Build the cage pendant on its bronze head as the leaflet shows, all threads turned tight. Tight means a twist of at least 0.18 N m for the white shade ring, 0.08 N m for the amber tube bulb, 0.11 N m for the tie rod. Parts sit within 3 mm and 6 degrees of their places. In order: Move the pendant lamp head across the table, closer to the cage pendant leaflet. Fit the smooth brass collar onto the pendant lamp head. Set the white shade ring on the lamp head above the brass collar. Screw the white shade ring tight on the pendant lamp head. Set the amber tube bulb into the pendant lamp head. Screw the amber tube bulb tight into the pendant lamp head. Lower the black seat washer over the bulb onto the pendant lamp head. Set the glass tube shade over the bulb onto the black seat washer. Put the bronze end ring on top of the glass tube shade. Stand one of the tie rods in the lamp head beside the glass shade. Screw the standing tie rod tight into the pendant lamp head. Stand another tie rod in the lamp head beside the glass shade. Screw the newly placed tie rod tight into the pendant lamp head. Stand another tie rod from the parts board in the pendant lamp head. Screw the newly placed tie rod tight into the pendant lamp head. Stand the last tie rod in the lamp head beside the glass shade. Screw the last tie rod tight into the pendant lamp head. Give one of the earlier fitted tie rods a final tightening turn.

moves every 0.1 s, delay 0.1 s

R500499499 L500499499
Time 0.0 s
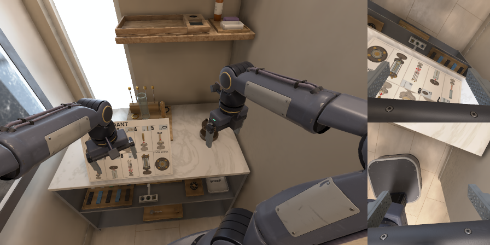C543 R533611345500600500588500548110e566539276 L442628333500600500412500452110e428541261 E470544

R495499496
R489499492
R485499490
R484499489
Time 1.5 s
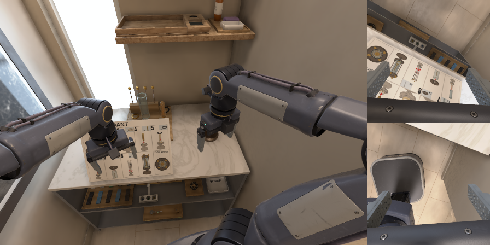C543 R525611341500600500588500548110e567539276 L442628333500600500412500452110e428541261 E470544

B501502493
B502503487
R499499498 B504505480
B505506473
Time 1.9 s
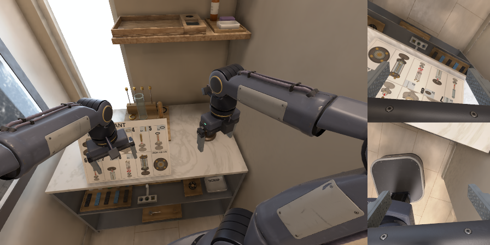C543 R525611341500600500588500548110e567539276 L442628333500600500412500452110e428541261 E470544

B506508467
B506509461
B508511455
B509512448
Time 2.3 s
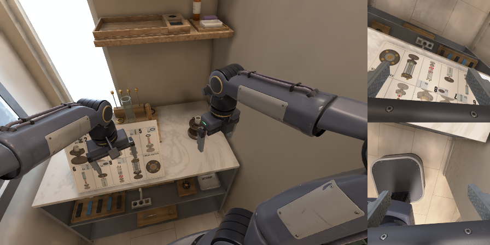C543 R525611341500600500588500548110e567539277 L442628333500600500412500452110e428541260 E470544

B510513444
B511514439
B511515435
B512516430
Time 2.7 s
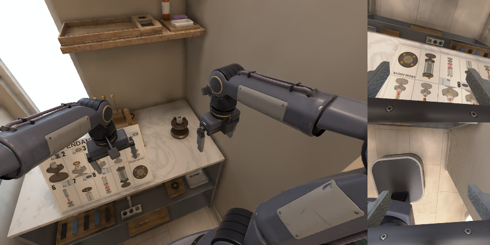C543 R525611341500600500588500548110e567539277 L442628333500600500412500452110e428541260 E470544

B513516426
B514517422
B515518421
B515518420
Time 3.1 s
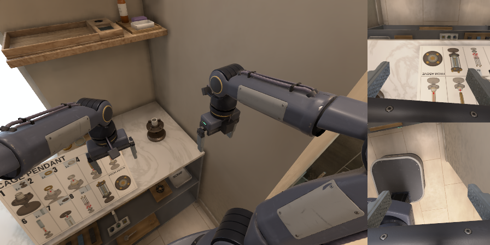C543 R525611341500600500588500548110e567539278 L442628333500600500412500452110e428541259 E470544

B515519418
B515519416
B515519416
B515519415
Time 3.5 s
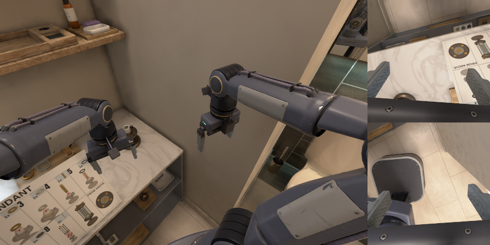C543 R525611341500600500588500548110e567539276 L442628333500600500412500452110e428541261 E470544

B515519418
B515519418
B515518419
B514517422
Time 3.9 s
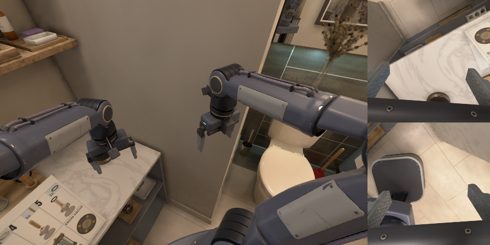C543 R526611341500600500588500548110e567539278 L442628333500600500412500452110e428541259 E470544

B513517424
B513517427
B513516431
B511514437
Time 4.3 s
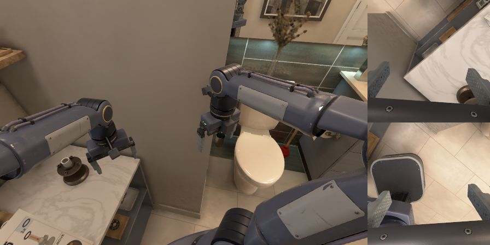C543 R526611341500600500588500548110e567539276 L442628333500600500412500452110e428541262 E470544

B510513441
B510513444
B509512451
B507510457
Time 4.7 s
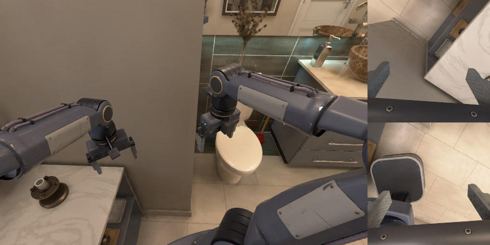C543 R525611341500600500588500548110e567539277 L442628333500600500412500452110e428541260 E470544

B506508462
B505507469
B504506476
B503505482
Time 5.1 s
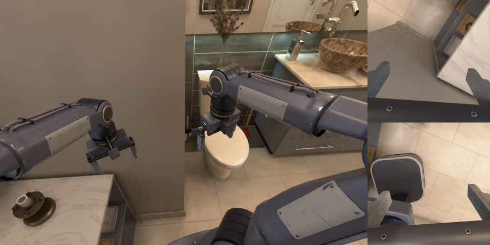C543 R526611341500600500588500548110e567539276 L442628333500600500412500452110e428541261 E470544

B502503488
hold
hold
hold
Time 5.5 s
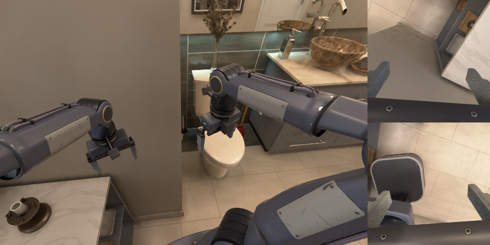C543 R526611341500600500588500548110e567539276 L442628333500600500412500452110e428541261 E470544

hold
E501500
E512501
E535503
E566505
E597507
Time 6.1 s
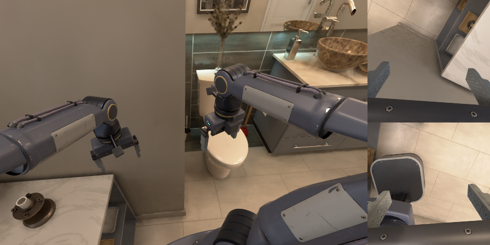C544 R535611338500600500591500541110e570539270 L451628337500600500409500459110e431541267 E475544

E623509
E643511
E654512
E656512
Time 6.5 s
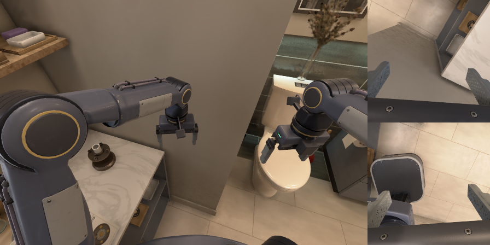C546 R579610311500600500600500497110e581538234 L503627347500600500400500503110e454540292 E501546

E649511
E632510
E608508
E578506
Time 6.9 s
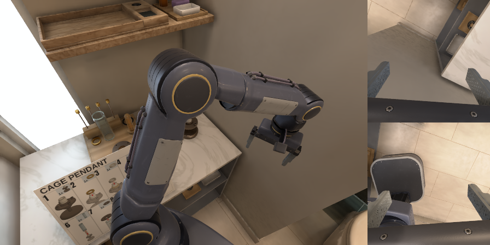C549 R612609244500600500577500436110e567537182 L574626319500600500423500563110e502539306 E538549

hold
hold
hold
hold
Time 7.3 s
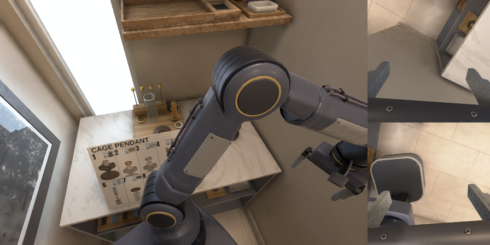C550 R612609214500600500558500418110e552537165 L595626296500600500442500582110e522539302 E553550

hold
hold
hold
L491503512500503500460
L481508525500506500460
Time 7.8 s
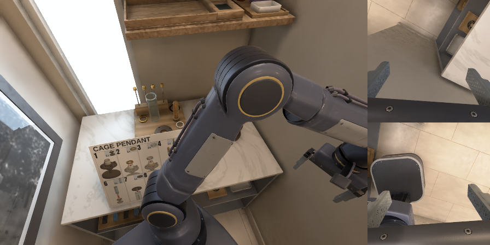C550 R612609213500600500557500418110e551537165 L594626297500600500444500583110e521539303 E554550

L471512535500510499460
L465515539500513499500
L464516542500514500460
L465517546500515501460
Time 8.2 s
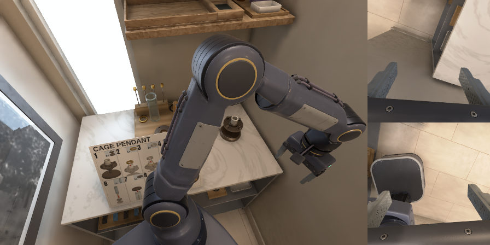C550 R612609213500600500557500418110e552537165 L583632311500600500457500590081e514537309 E554550

L469517549500514500500
L474516551500513500500
L478515555501513500500
L483514556501513500500
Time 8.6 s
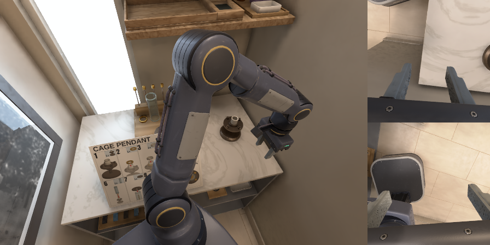C550 R612609213500600500557500418110e552537165 L570640337500600500480500598049e507539319 E554550

L488513557500512500500
L492512556500510500500
L495511557501509500500
L497511558501510500500
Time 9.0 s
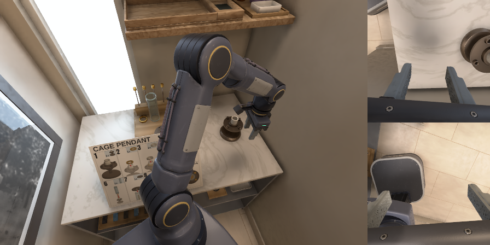C550 R612609213500600500557500418110e552537165 L567646362500600499496501600049e509546330 E554550

L498511558501510500500
L498512559501509500500
L499515556500508500500
L499519551500508499500
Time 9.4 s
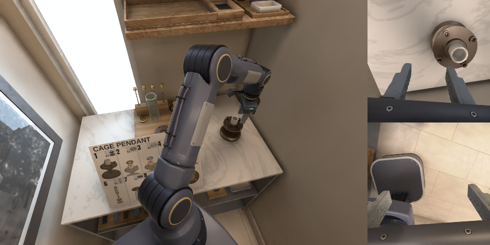C550 R612609213500600500557500418110e552537165 L567652387499600499510501600049e514559342 E554550

L499522535501506499500
L499521518
L500512505501501500500
L500504501
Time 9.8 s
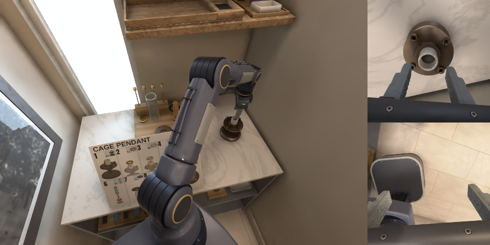C550 R612609213500600500557500418110e552537164 L567660397500600499515501599049e516567347 E554550

hold
hold
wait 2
L500498498
hold
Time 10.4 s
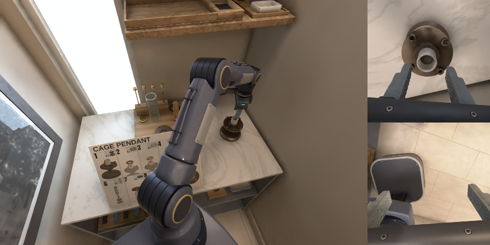C550 R612609213500600500557500418110e552537165 L567660398500600500516500599049e517568348 E554550

hold
L499499499
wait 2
L499508499
L500518498
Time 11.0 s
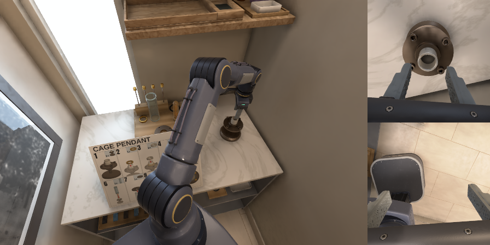C550 R612609213500600500557500418110e552537165 L567660397500600500516500599049e517567347 E554550

L500526499
L499528499
L499525499
L499516499
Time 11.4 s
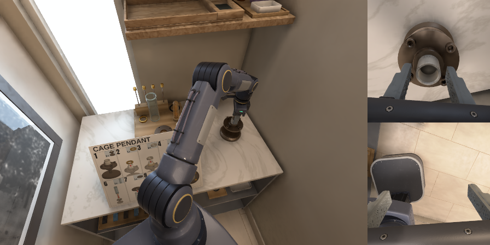C550 R612609213500600500557500418110e552537165 L567672397500600500516500599049e519572350 E554550

L499507500
hold
hold
L500499499
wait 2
L500500498501500499492
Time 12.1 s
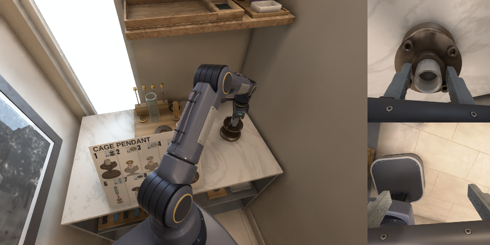C550 R612609213500600500557500418110e552537165 L567675397500600500516500599049e520575351 E554550

hold
L500499499500500500500
hold
hold
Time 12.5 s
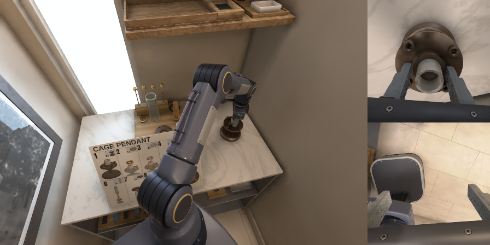C550 R612609213500600500557500418110e552537165 L567675397500600500516500599048e520574350 E554550

L499499499500500500492
hold
L499499499500500500492
hold
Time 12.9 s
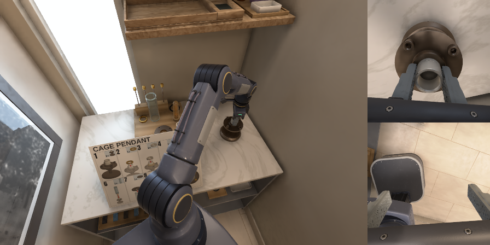C550 R612609213500600500557500418110e551537164 L567675397500600500516500599035e520574350 E554550

hold
L499497499
L499489499
L497479497
L491473483
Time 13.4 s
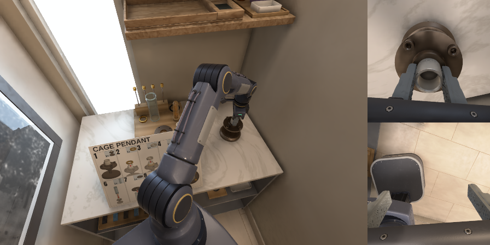C550 R612609213500600500557500418110e551537164 L567675396500600500516500599035e519574350 E554550

L482472466
L474481453
L471491449
L471500448
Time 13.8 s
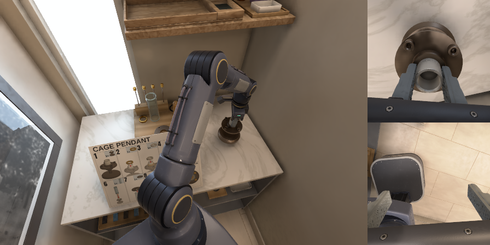C550 R612609213500600500557500418110e551537164 L558666381501600501516499599034e509556341 E554550

L474504453
L480509466
L490511481
L496508492
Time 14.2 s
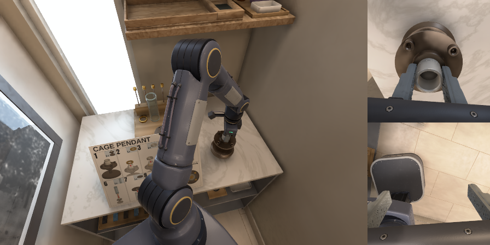C550 R612609213500600500557500418110e552537165 L549669365501600501516499599034e506551337 E554550

hold
hold
hold
L500501499
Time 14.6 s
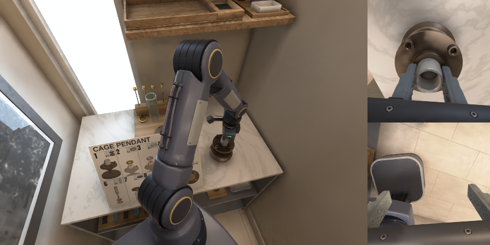C550 R612609213500600500557500418110e552537164 L548671363500600500516500599034e507551337 E554550

L500505499
L500506500
L500504500
hold
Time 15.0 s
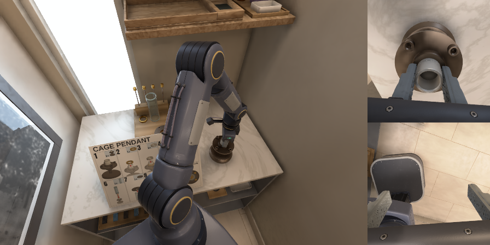C550 R612609213500600500557500418110e552537164 L548675364500600500516500599034e508553338 E554550

hold
L499497499
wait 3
L500499499500500500514
hold
hold
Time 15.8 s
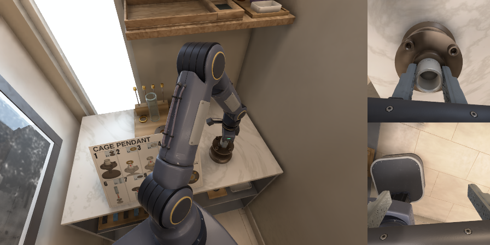C550 R612609213500600500557500418110e552537165 L548675364500600500516500599034e509553339 E554550

hold
hold
hold
R498501507500497499460 L499494499
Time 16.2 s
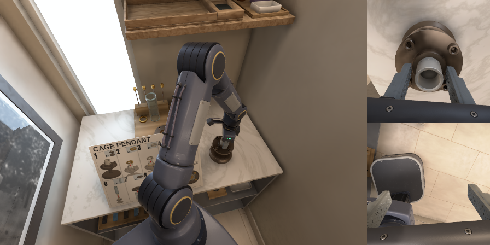C550 R612609213500600500557500418110e552537165 L548675364500600500516500599048e509553339 E554550

R497505521501493497460 L499483499
R494510534502488494460 L497470500500499500500
R490514543503482492500 L493459502500498500500
R487516549505479491460 L483457507501495500500
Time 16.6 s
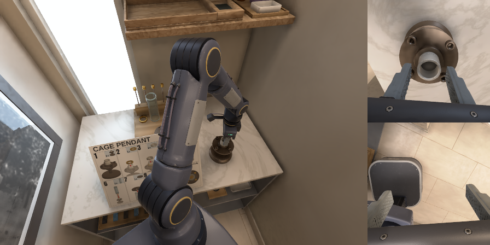C550 R610613226507600503571497429090e555536168 L547664364500600500514500599048e502547334 E554550

R486517552507477491460 L468462515501490499500
R486517552508477492500 L455473521501486498512
R486517553509477493500 L447486524502484498500
R486516552510478494500 L446495524502484498500
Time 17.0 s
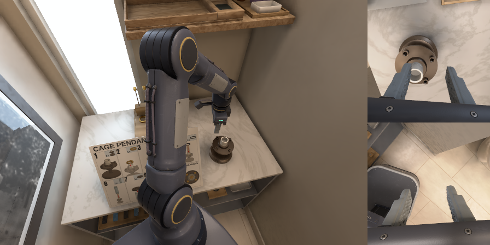C550 R605621249516597517590493457050e560534177 L530652373503600503495497600054e489541328 E554550

R485515551510478496500 L445499525502484498500
R484515551511477497500 L445499525502483498500
R484516551511477498500 L444499525502483498500
R484515549511478499500 L445499525502483498500
